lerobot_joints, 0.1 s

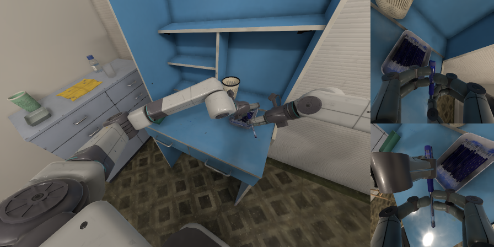R joints 114 27 -107 95 118 -38 95, 662 58 80, 5 67 -74, 76 -51 -41, 2, tips 0 -11 129, 12 8 130, -12 8 130. L joints 73 44 -57 107 -138 58 -5, 703 84 108, 73 -32 -60, 17 -77 61, 2, tips 0 10 127, 12 -8 131, -12 -10 131. Torso joints 135. Camera 224 49 537, 50 45 -74, 52 -84 -15
{"right_j1.pos": 114.4, "right_j2.pos": 27.1, "right_j3.pos": -107.3, "right_j4.pos": 94.8, "right_j5.pos": 118.3, "right_j6.pos": -37.9, "right_j7.pos": 94.7, "right_grip.pos": 1, "right_thumb_x.pos": 0.0, "right_thumb_y.pos": -10.9, "right_thumb_z.pos": 129.0, "right_index_x.pos": 11.5, "right_index_y.pos": 8.0, "right_index_z.pos": 130.4, "right_middle_x.pos": -11.5, "right_middle_y.pos": 7.9, "right_middle_z.pos": 130.3, "left_j1.pos": 72.9, "left_j2.pos": 44.2, "left_j3.pos": -57.2, "left_j4.pos": 107.4, "left_j5.pos": -138.2, "left_j6.pos": 58.3, "left_j7.pos": -5.0, "left_grip.pos": 2, "left_thumb_x.pos": 0.0, "left_thumb_y.pos": 10.2, "left_thumb_z.pos": 126.8, "left_index_x.pos": 11.5, "left_index_y.pos": -8.0, "left_index_z.pos": 130.9, "left_middle_x.pos": -11.5, "left_middle_y.pos": -10.4, "left_middle_z.pos": 130.8, "t1.pos": 135.3}

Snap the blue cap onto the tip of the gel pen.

{"right_j1.pos": 114.5, "right_j2.pos": 26.8, "right_j3.pos": -107.0, "right_j4.pos": 94.4, "right_j5.pos": 118.4, "right_j6.pos": -37.9, "right_j7.pos": 94.7, "right_grip.pos": 0, "right_thumb_x.pos": 0.0, "right_thumb_y.pos": 4.1, "right_thumb_z.pos": 117.0, "right_index_x.pos": 11.5, "right_index_y.pos": -5.2, "right_index_z.pos": 121.9, "right_middle_x.pos": -11.5, "right_middle_y.pos": -6.3, "right_middle_z.pos": 120.9, "left_j1.pos": 72.7, "left_j2.pos": 44.0, "left_j3.pos": -57.4, "left_j4.pos": 107.7, "left_j5.pos": -138.5, "left_j6.pos": 58.4, "left_j7.pos": -4.5, "left_grip.pos": 0, "left_thumb_x.pos": 0.0, "left_thumb_y.pos": -2.8, "left_thumb_z.pos": 118.6, "left_index_x.pos": 11.5, "left_index_y.pos": 4.7, "left_index_z.pos": 122.0, "left_middle_x.pos": -11.5, "left_middle_y.pos": 4.9, "left_middle_z.pos": 121.7, "t1.pos": 135.3}
